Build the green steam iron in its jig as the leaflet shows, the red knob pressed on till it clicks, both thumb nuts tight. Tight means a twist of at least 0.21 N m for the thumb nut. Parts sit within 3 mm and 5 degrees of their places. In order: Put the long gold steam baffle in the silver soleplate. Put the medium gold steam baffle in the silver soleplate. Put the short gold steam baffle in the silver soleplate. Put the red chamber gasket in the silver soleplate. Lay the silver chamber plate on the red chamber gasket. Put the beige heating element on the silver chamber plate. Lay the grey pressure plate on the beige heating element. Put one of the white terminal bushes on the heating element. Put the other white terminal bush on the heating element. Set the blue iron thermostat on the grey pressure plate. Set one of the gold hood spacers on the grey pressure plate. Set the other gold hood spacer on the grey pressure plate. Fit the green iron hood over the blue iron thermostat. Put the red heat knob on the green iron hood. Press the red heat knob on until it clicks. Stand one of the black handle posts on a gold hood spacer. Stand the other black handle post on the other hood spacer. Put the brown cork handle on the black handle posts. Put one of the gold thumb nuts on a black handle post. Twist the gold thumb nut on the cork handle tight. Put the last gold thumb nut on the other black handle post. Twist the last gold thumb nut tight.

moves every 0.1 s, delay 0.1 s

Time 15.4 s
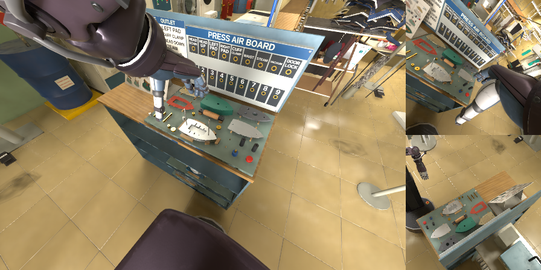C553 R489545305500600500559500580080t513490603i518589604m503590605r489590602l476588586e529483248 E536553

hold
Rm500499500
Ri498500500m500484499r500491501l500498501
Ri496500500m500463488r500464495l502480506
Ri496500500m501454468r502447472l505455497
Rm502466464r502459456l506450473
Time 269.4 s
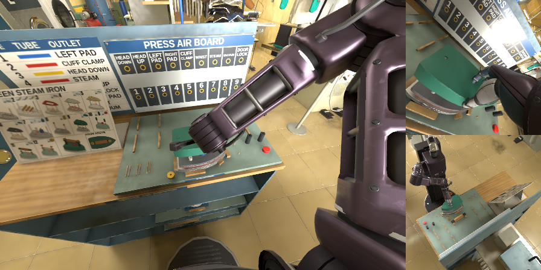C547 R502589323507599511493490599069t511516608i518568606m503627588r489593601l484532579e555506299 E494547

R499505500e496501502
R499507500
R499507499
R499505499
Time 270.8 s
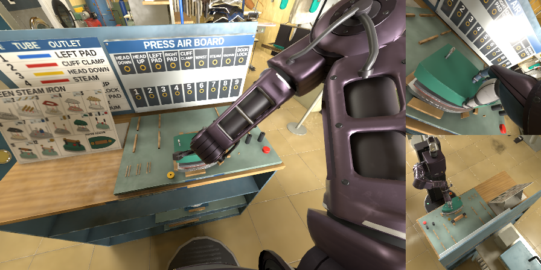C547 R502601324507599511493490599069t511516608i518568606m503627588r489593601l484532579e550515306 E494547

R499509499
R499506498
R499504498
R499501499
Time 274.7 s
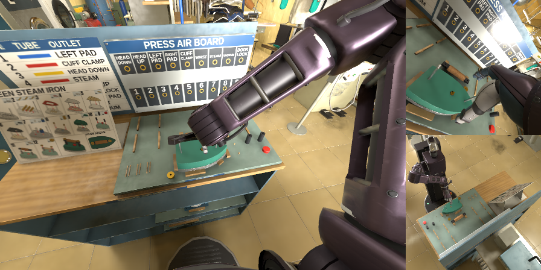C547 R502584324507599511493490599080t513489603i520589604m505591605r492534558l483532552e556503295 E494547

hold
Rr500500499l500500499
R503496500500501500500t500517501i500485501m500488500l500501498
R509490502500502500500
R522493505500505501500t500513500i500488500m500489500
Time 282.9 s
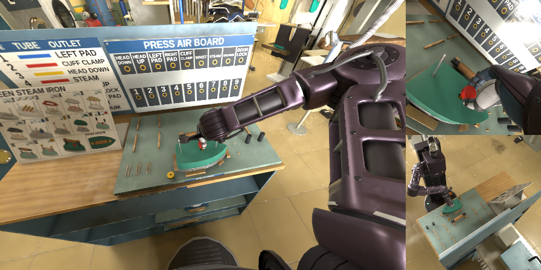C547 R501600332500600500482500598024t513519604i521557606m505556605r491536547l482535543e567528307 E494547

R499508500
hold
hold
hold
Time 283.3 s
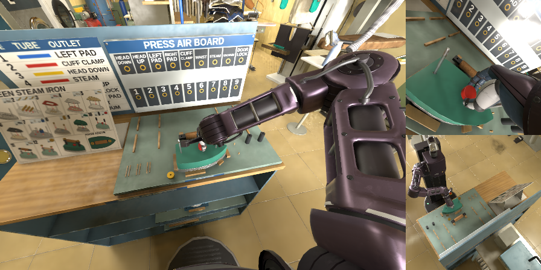C547 R501603332500600500482500598024t513519604i521557606m505556605r491536547l482535543e567530308 E494547

hold
R499500498
R498500498
hold
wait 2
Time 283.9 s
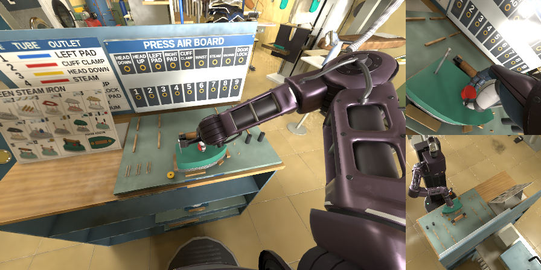C547 R500603332500600500482500598024t513519604i521557606m505556605r491536547l482535543e566530308 E494547

R499505499
R499509499e497503502
R499508499
hold
R500503499500500500500t501518495i497487496m501494498
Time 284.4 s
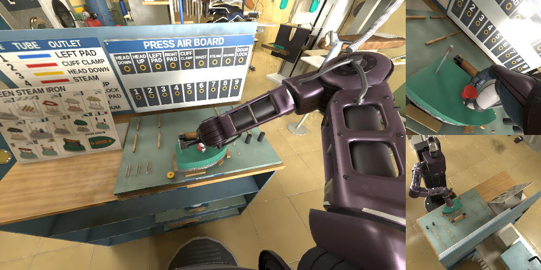C547 R500605332500600500482500598023t513520604i521557606m505556604r491536547l482535543e566530309 E494547

Rt502520495i497486496m501493498
Rt502522493i497485495m500492497
hold
hold
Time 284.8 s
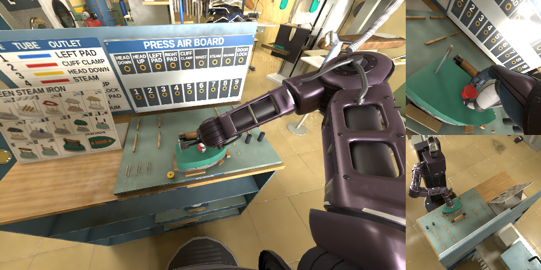C547 R500605332500600501482499598023t513521604i520556606m505556604r491536547l482535543e566530309 E494547

R499496499i498486496
R499488499
R499482499t502519495i498487496m501494498
R499482498500501500500t502515497i498488497m501495499
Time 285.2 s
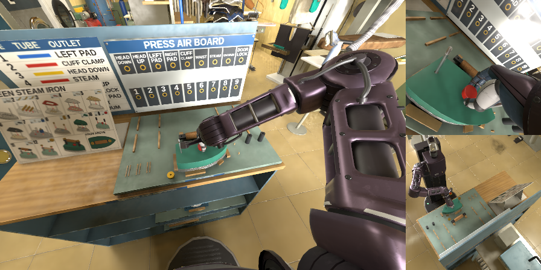C547 R500602331500600500482500598023t512521604i520557606m505556604r491536547l482535543e566528307 E494547

R499488498
Rt502515496
Rt502516496i499489497
hold
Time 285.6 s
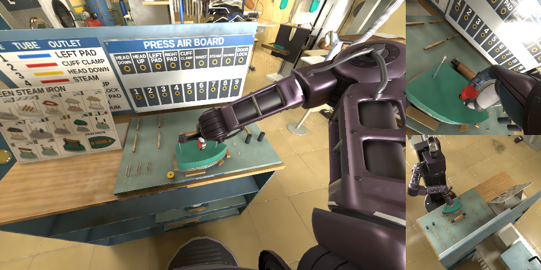C547 R500598331500600500483500598023t512520604i520557606m506556605r491536547l482535543e567526306 E494547

hold
hold
hold
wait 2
R499504499
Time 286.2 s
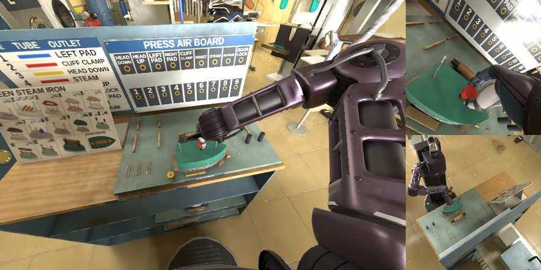C547 R500598331500600500483500598023t512520604i521556606m506556605r491536547l482535543e567526306 E494547

R499509500500499500500
R499512500
R499512500t503516496
hold
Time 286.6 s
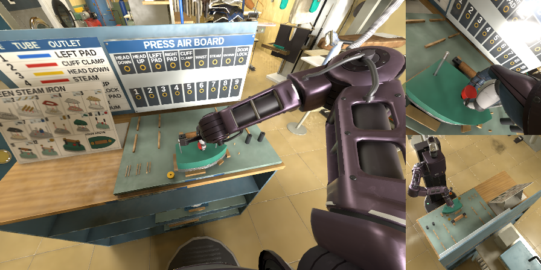C547 R500602332500600500482500598023t512520604i521556606m506556605r491536547l482535543e566529308 E494547

R499503499
hold
hold
hold
R501500500498500505500
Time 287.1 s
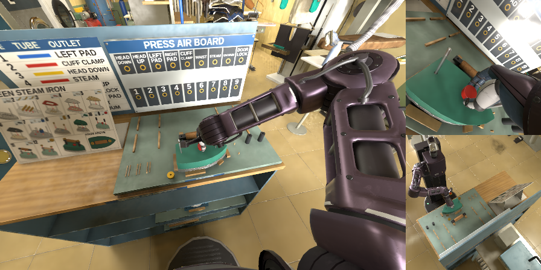C547 R500603332500600500482500598023t513520605i521557606m506556605r491536547l482535543e566530308 E494547

R502500501496500509500
R502500500496499508500
hold
R499500499
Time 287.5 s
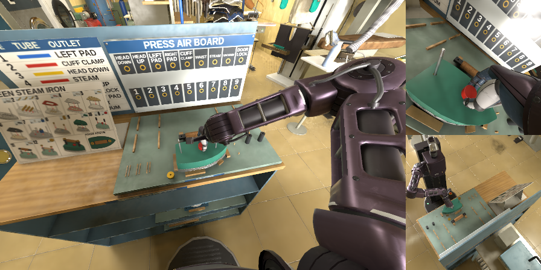C547 R501603332491599496481503598023t513520605i521557606m506556605r491536547l482535543e572532306 E494547

hold
hold
R500505499
R499509499
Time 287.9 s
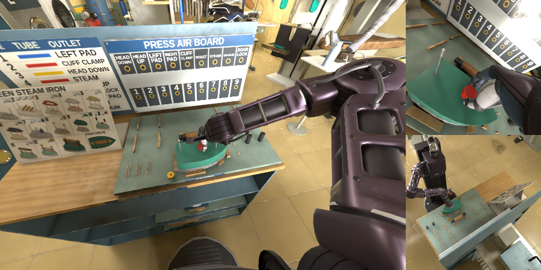C547 R501604332491599496481503598023t513520605i521557606m506556605r491536547l482535543e572532306 E494547

R499507499
hold
R499500499
hold
hold
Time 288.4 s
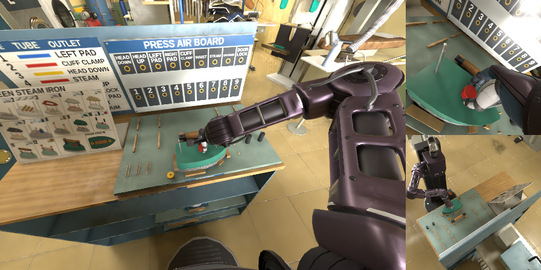C547 R501606332491599496481503598023t513520605i521557606m506556605r491536547l482535543e572534307 E494547

Rt502508498i499494498m500498499
Rt501500500i500499500m500499500
Rt500498500i500502500m500502500
Rt500496500i500504500m500505500
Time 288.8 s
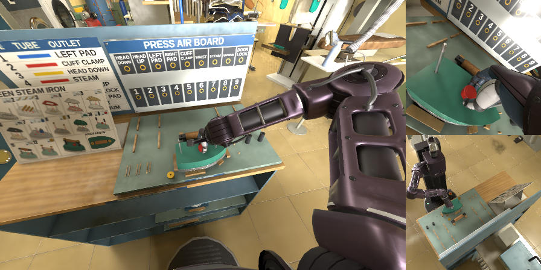C547 R501606332491599496481503598026t513518605i521558606m506557605r491536547l482535543e572534307 E494547

Rt499491500i500511500m500511500r500500501l500500501
Ri499509499r500498505l500500503
Rt500497500i499505499m500505500r500499504l501498504
Rr500498504l500499503
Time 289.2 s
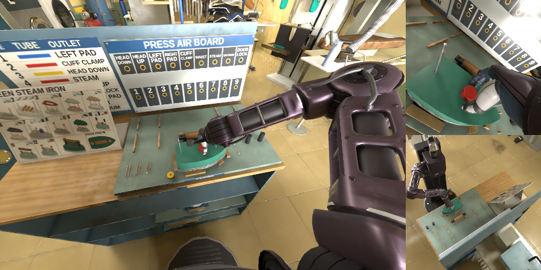C547 R501606332491599496481503598044t512511605i520567605m506567605r492534551l482534546e572534307 E494547

R499496499r500500504l501498503
R499489499i500499500r500500504
R499487499r500500502l500499502
Rr500500501
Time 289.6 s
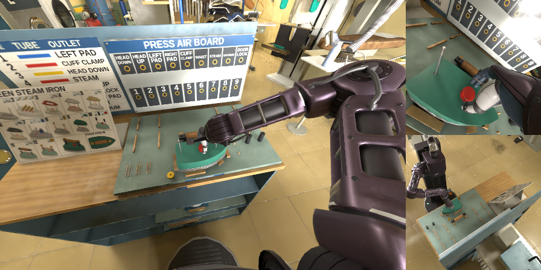C547 R501603332491599496481502598042t513512605i520567605m506567605r492534555l482532549e572532306 E494547

Rl500500501
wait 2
R499499499t500505500i500495500m500495500
hold
Rt500505500i500495500m500495500
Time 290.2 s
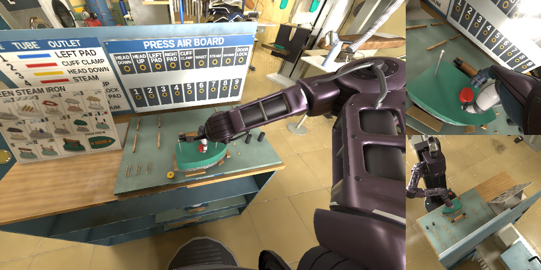C547 R501602332491599496481503598037t513514605i520564605m506564605r492534555l482532550e572531306 E494547

Rt500505500i500496500m500495500
Rt500505500i500496500m500495500
Rt500505500i500496500m500495500
Rt500505500i500496500m500495500
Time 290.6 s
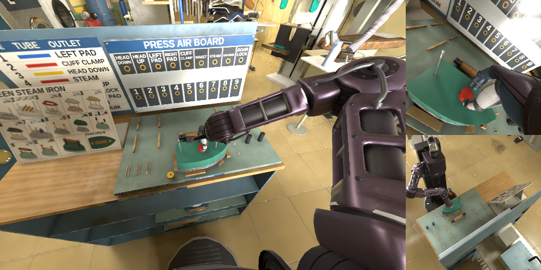C547 R501602332491599496481503598026t513520605i520558605m506558605r492534555l482532550e572531306 E494547

Rt500505500i500496500m500495500
Rt500505500i500496500m500495500
Rt499505500i500496500m500495500
Rt499505500i500496500m500495500
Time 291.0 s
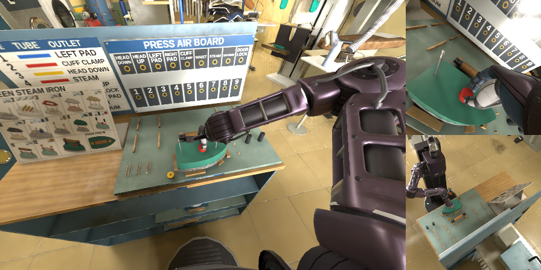C547 R501602332491599496481503598014t513526605i520553605m506552605r492534555l482532550e572531306 E494547

Rt500505500i500496500m500495500
Rt500506500i500495500m500495500
Rt500506500i500495500m500495500
Rt500506500i500495500m500495500
